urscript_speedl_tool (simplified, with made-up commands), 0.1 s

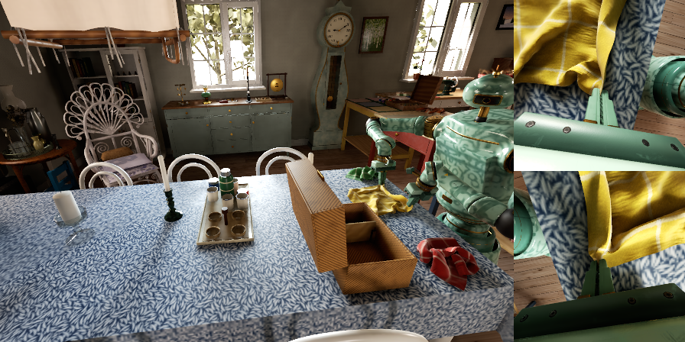R 656 658 1152, 2 99 -17, -99 0 -12, 2. L 673 637 914, -4 95 32, 100 1 9, 2. Base. Camera 683, -1 44 90, 100 3 0

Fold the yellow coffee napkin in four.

right: speedl(in_tool([0.020, 0.068, -0.105, 0.00, 0.00, 0.00]), a=5)
right: rq_move(243)
left: speedl(in_tool([0.036, -0.062, -0.113, 0.02, -0.18, -0.09]), a=5)
left: rq_move(255)
set_base([0.000, 0.000, 0.00])
